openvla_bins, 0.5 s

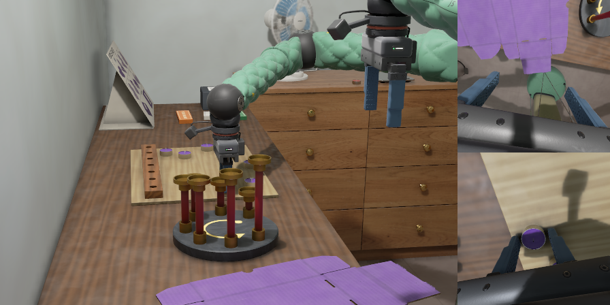R -7 79 1570, 0 96 28, -15 -28 95, 47. L 247 -68 1023, 0 96 28, -8 -28 96, 110. Base. Camera 548, 0 -96 -28

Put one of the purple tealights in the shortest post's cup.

128 120 125 128 128 128 66 128 128 128 128 128 128 255 128 128 128
